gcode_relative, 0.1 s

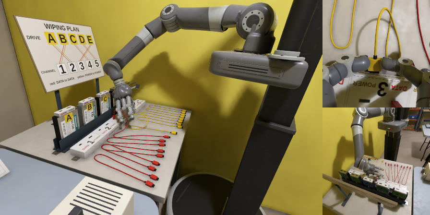R 539 177 54, -48 -5 -88, -47 86 21, 16, tips 0 -22 159, 30 95 176, 0 17 160, -30 96 176. Base. Camera -54 755 454, 52 -76 -39, -80 -59 8

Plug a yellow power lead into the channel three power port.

G91 G1 X4.3 Y1.6 Z-0.4 A0.1 B-1.2 C-0.7 S0.9
